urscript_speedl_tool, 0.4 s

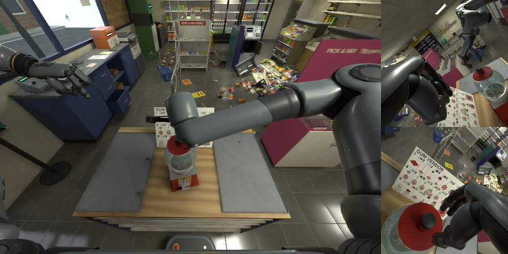R -31 393 342, 0 100 -6, 7 6 100, 46, tips 17 15 124, 26 77 124, 6 78 124, -13 40 67. L -361 241 389, 40 91 8, -89 41 -19, 0, tips 24 -44 81, 23 -47 124, 6 -44 75, -13 -41 67. Base. Head 0 46. Camera 805, 0 72 70, 100 0 0

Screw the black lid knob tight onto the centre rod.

speedl(in_tool([-0.185, -0.024, -0.041, 0.00, 0.00, 0.00]), a=5) # right
rq_move(133) # right
set_thumb([0.000, 0.000, 0.000]) # right
set_index([0.000, 0.000, 0.000]) # right
set_middle([0.000, 0.000, 0.000]) # right
set_ring([0.000, 0.000, 0.000]) # right
speedl(in_tool([0.000, 0.000, 0.000, 0.00, 0.00, 0.00]), a=5) # left
rq_move(255) # left
set_thumb([0.000, 0.000, 0.000]) # left
set_index([0.000, 0.000, 0.000]) # left
set_middle([0.000, 0.000, 0.000]) # left
set_ring([0.000, 0.000, 0.000]) # left
set_base([0.000, 0.000, 0.000])
set_head([0.00, 0.00])
